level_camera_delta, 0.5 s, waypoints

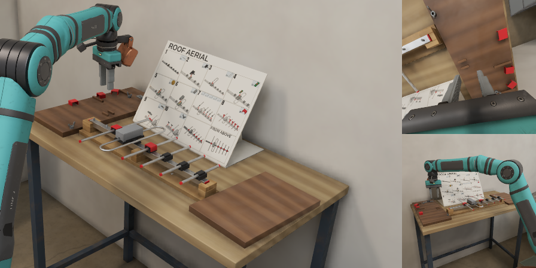R -270 610 1650, 0 100 0, -63 1 78, 38. Camera 731, 3 42 91, 100 -8 0

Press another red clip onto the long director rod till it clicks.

R461538627501505501500
